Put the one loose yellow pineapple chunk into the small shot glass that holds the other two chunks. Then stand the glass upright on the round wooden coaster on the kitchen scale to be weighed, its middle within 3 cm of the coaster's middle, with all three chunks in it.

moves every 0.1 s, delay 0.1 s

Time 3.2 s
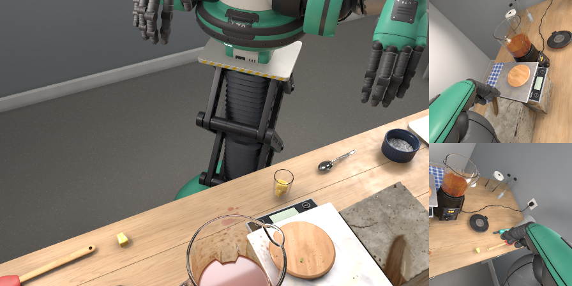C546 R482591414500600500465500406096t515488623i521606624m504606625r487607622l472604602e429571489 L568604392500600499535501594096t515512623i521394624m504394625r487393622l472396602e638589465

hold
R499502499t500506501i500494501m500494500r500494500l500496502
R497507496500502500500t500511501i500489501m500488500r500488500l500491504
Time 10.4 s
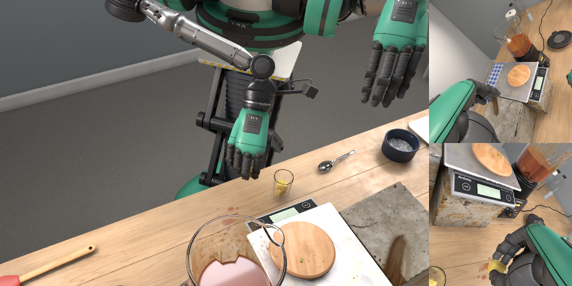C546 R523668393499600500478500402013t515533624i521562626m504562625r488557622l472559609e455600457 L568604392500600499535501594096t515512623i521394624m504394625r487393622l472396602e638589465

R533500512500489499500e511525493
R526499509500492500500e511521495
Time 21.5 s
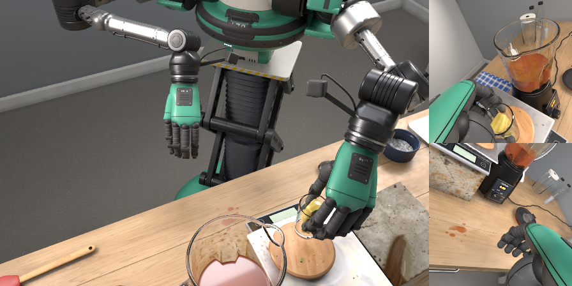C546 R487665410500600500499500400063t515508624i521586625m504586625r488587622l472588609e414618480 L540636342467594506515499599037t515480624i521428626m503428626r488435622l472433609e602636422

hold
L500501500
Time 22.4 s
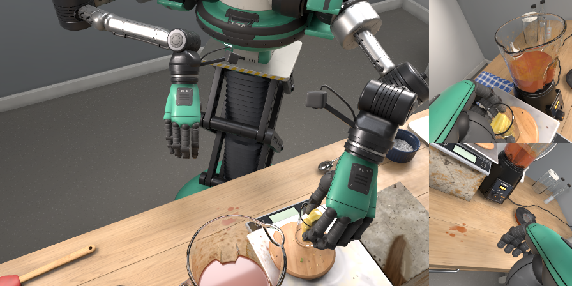C546 R487665410500600500499500400063t515508624i521586625m504586625r488587622l472588609e414618480 L540638340466594505515500599037t515480624i521428626m503428626r488435622l472433609e602637422

L501504500
L500504501
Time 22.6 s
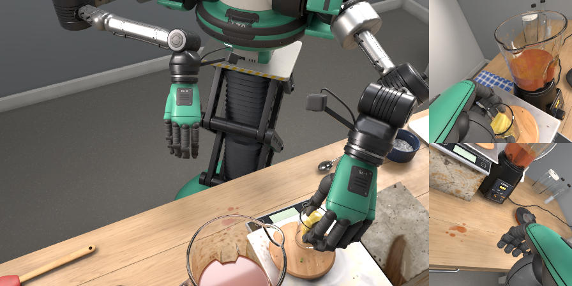C546 R487665410500600500499500400063t515508624i521586625m504586625r488587622l472588609e414618480 L540640340466594505515500599037t515480624i521428626m503428626r488435622l472433609e602637423

L500504501
L500504500
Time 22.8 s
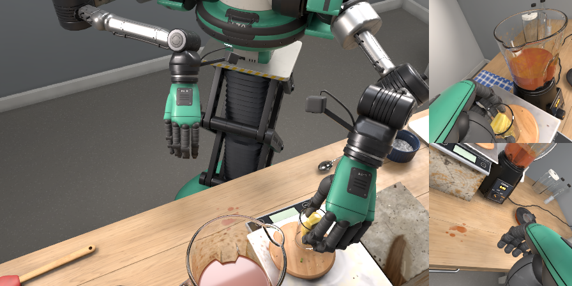C546 R487665410500600500499500400063t515508624i521586625m504586625r488587622l472588609e414618480 L540641340466594505515500599037t515480624i521428626m503428626r488435622l472433609e602638423

L500504500
L500505501
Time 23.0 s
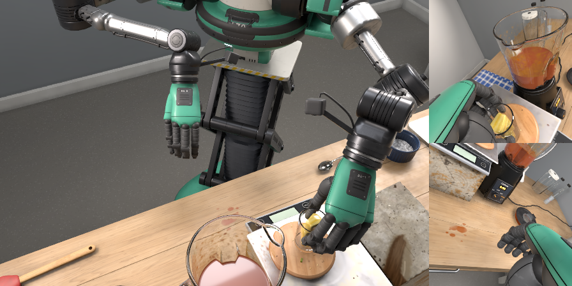C546 R487665410500600500499500400063t515508624i521586625m504586625r488587622l472588609e414618480 L540642340466594505515500599037t515480624i521428626m503428626r488435622l472433609e602638423

L500499500
hold
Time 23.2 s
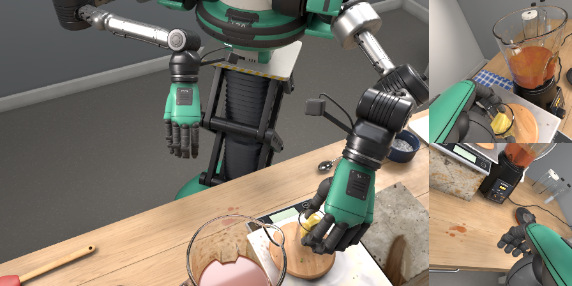C546 R487665410500600500499500400063t515508624i521586625m504586625r488587622l472588609e414618480 L540642340466594504515501599037t515480624i521428626m504428625r488435622l472433609e603639423

hold
hold
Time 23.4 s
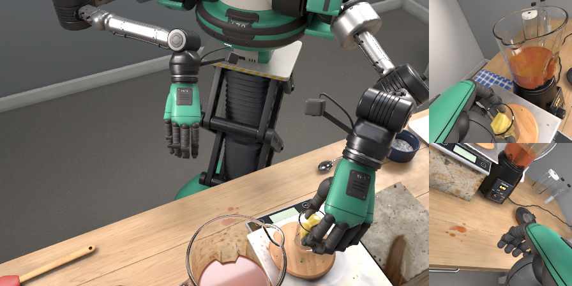C546 R487665410500600500499500400063t515508624i521586625m504586625r488587622l472588609e414618480 L540642340466594505515500599037t515480624i521429626m504428625r488435622l472433609e602638423

Lt500484497m501507498
hold
L500500501t500486497i500508498m501506498
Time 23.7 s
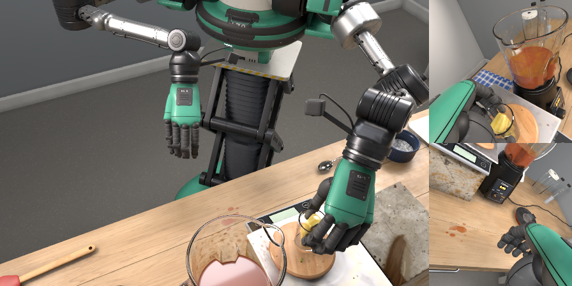C546 R487665410500600500499500400063t515508624i521586625m504586625r488587622l472588609e414618480 L540642340466594505515500599037t515480624i521429626m504428626r488435622l472433609e602638423

Lt500494499i500503499m500503499
Lt501500500i500499500m499500500
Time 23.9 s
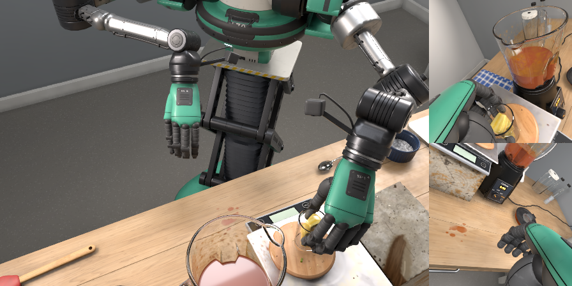C546 R487665410500600500499500400063t515508624i521586625m504586625r488587622l472588609e414618480 L540642340466594505515500599037t515480624i521429626m504428626r488435622l472433609e602639423

Lt501501500m499499500r500499500l500499500
Lt501501500i500498500m500498500r500497500l500497500
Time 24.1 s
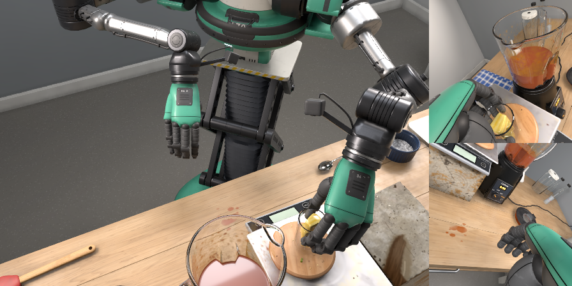C546 R487665410500600500499500400063t515508624i521586625m504586625r488587622l472588609e414618480 L540642340466594505515500599038t515481624i521428625m504428625r488435622l472433609e602639423

Lt500502500i500498500m500497500r500496500l500496500
Lt500504500i500495500m500495500r500494500l500494500
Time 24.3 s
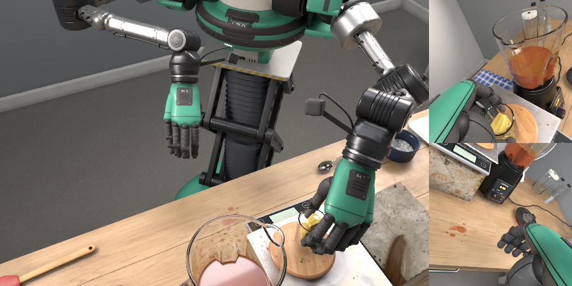C546 R487665410500600500499500400063t515508624i521586625m504586625r488587622l472588609e414618480 L540642340466594505515500599041t515482624i521427626m503427626r488434622l472432609e602639423

Lt500509500i500490500m500491500r500485500l500485500
Li500489500m500490500r500485500l501486500
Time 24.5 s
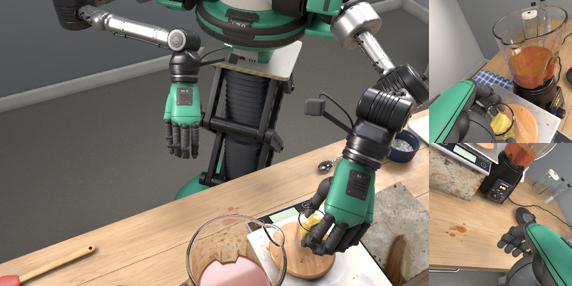C546 R487665410500600500499500400063t515508624i521586625m504586625r488587622l472588609e414618480 L540642340466594505515500599044t515484624i521425626m503424626r488431622l472429609e602639423

Li500493500r500488500l501490500
Lr500494500
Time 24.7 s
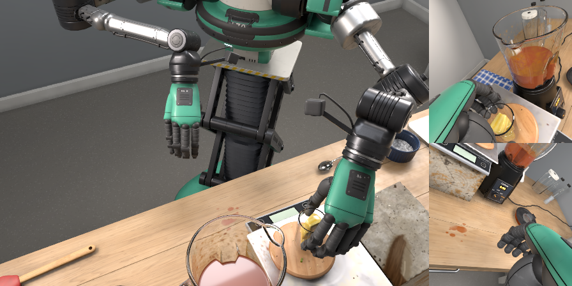C546 R487665410500600500499500400063t515508624i521586625m504586625r488587622l472588609e414618480 L540642340466594505515500599057t515490624i521418626m503418626r488420622l472418610e602639423

Lm501499500l500497500
L500499500l499497500
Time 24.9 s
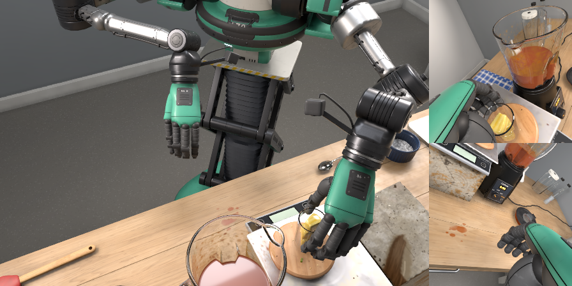C546 R487665410500600500499500400063t515508624i521586625m504586625r488587622l472588609e414618480 L540642340466594505515500599061t515492624i521415626m503415626r488415622l473415609e602639423

L501495500
L500490500
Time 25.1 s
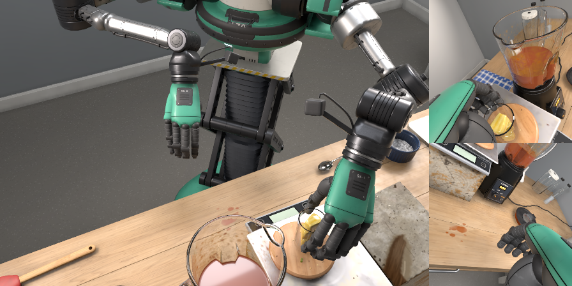C546 R487665410500600500499500400063t515508624i521586625m504586625r488587622l472588609e414618480 L540642340466594505515500599062t515492624i521415626m504415626r488414622l473413609e602638423

L500479501
L500469502
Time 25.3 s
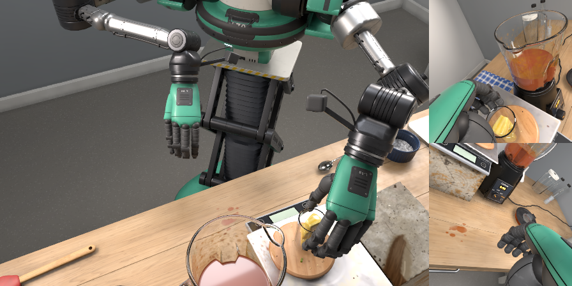C546 R487665410500600500499500400063t515508624i521586625m504586625r488587622l472588609e414618480 L540639340466594505515500599062t515492624i521415626m504415626r488414622l472412609e602638423

L502462510
L505461522
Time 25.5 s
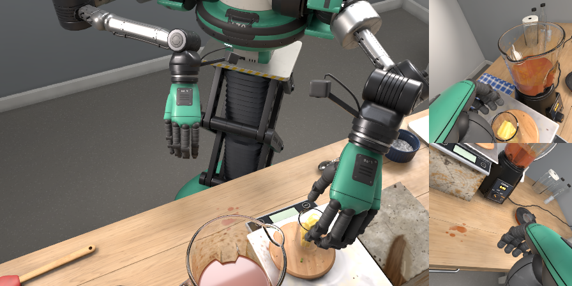C546 R487665410500600500499500400063t515508624i521586625m504586625r488587622l472588609e414618480 L541631341466594505515500599062t515492624i521415626m504415626r488414622l472412609e601635421

L509470535
L511483545
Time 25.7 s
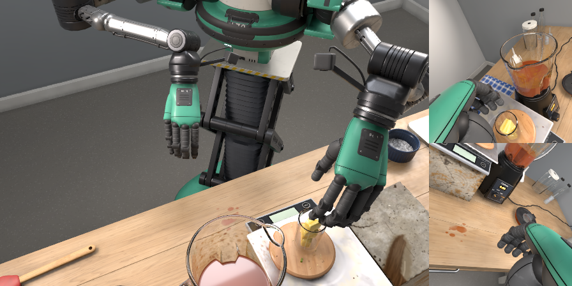C546 R487665410500600500499500400063t515508624i521586625m504586625r488587622l472588609e414618480 L542623347466594504514500599062t515492624i521415626m504415626r488414622l472412609e601632421

L511492544500500500500
L509495537
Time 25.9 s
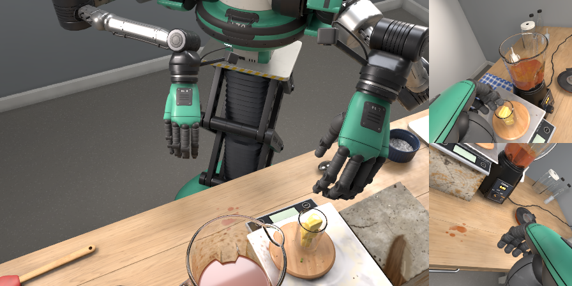C546 R487665410500600500499500400063t515508624i521586625m504586625r488587622l472588609e414618480 L544621357466594504514501599062t515492624i521415626m504415626r488414622l472412609e607633423

L506497526
L504499516
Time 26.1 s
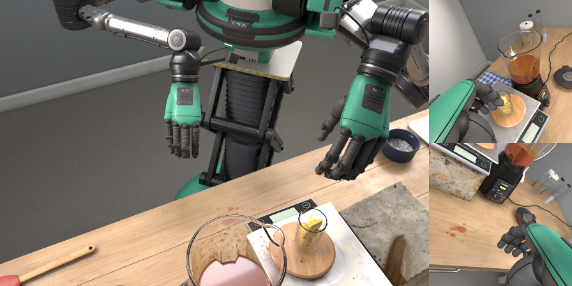C546 R487665410500600500499500400063t515508624i521586625m504586625r488587622l472588609e414618480 L546620364466594503514502599062t515492624i521415626m504415626r488414622l472412609e611634426

L501500508
L501500503
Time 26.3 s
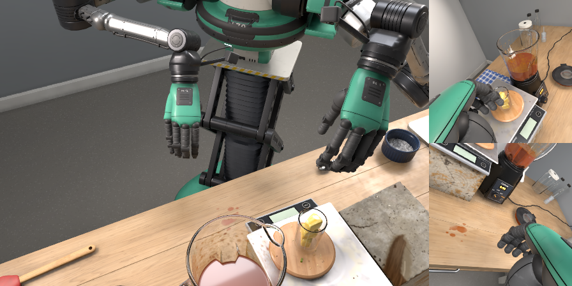C546 R487665410500600500499500400063t515508624i521586625m504586625r488587622l472588609e414618480 L547619367466594504514501599062t515492624i521415626m504415626r488414622l472412609e613634428

hold
hold
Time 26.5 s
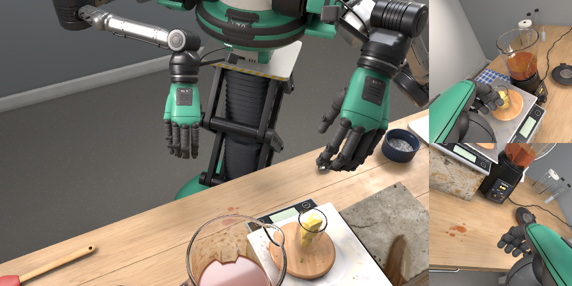C546 R487665410500600500499500400063t515508624i521586625m504586625r488587622l472588609e414618480 L547620367466594504514501599062t515492624i521415626m504415626r488414622l472412609e614634428

hold
hold
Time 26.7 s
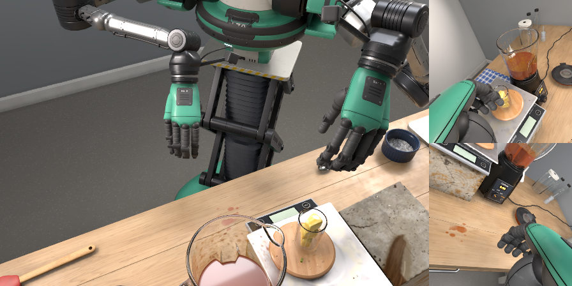C546 R487665410500600500499500400063t515508624i521586625m504586625r488587622l472588609e414618480 L547620367466594504514501599062t515492624i521415626m504415626r488414622l472412609e614634428

hold
hold
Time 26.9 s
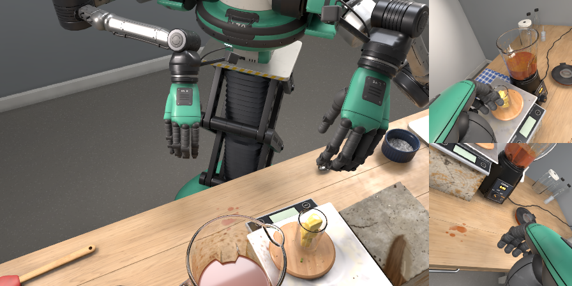C546 R487665410500600500499500400063t515508624i521586625m504586625r488587622l472588609e414618480 L547620367467594504514500599062t515492624i521415626m504415626r488414622l472412609e614634428

hold
hold
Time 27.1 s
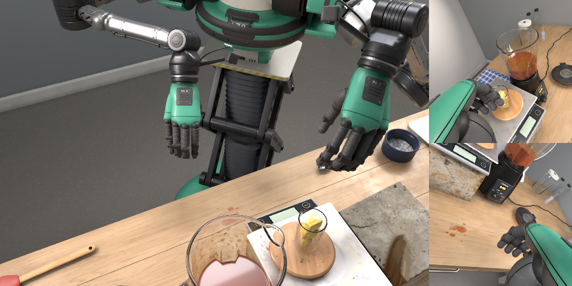C546 R487665410500600500499500400063t515508624i521586625m504586625r488587622l472588609e414618480 L547620367467594504514500599062t515492624i521415626m504415626r488414622l472412609e614634428

hold
hold
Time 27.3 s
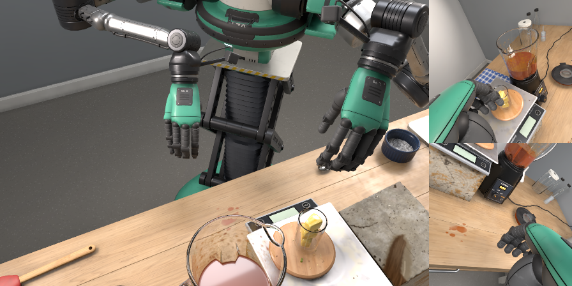C546 R487665410500600500499500400063t515508624i521586625m504586625r488587622l472588609e414618480 L547620367466594504514500599062t515492624i521415626m504415626r488414622l472412609e614634428

done
